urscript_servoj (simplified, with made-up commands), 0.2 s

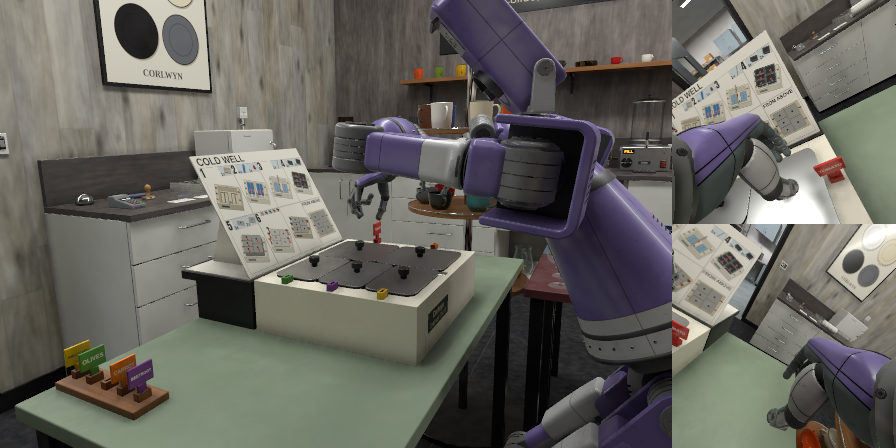R joints 138 103 -92 128 71 -65 34, 435 -401 243, 17 -1 -99, 98 -9 17, 32, tips 16 15 124, 15 80 125, 6 44 75, -10 40 66. L joints 126 0 -90 95 55 -99 105, 509 -124 207, 10 -2 -99, -97 -20 -9, 34, tips 15 -22 125, 24 -72 126, 6 -71 125, -10 -40 66. Torso joints 392. Base. Camera -66 983 426, 51 -84 -19, -85 -52 -2
right: servoj([2.4011, 1.7891, -1.6105, 2.2398, 1.2477, -1.1295, 0.6013])
right: rq_move(170)
right: set_thumb([0.016, 0.015, 0.124])
right: set_index([0.015, 0.080, 0.125])
right: set_middle([0.006, 0.044, 0.075])
right: set_ring([-0.010, 0.040, 0.066])
left: servoj([2.2027, 0.0014, -1.5739, 1.6667, 0.9677, -1.7266, 1.8297])
left: rq_move(164)
left: set_thumb([0.015, -0.022, 0.125])
left: set_index([0.024, -0.072, 0.126])
left: set_middle([0.006, -0.071, 0.125])
left: set_ring([-0.010, -0.040, 0.066])
set_torso([0.392])
set_base([0.000, 0.000, 0.0000])

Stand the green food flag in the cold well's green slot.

right: servoj([2.4023, 1.7887, -1.6084, 2.2406, 1.2482, -1.1329, 0.6018])
right: set_middle([0.006, 0.044, 0.074])
right: set_ring([-0.010, 0.041, 0.065])
left: servoj([2.2038, 0.1658, -1.5746, 1.8500, 0.9791, -1.7543, 1.8489])
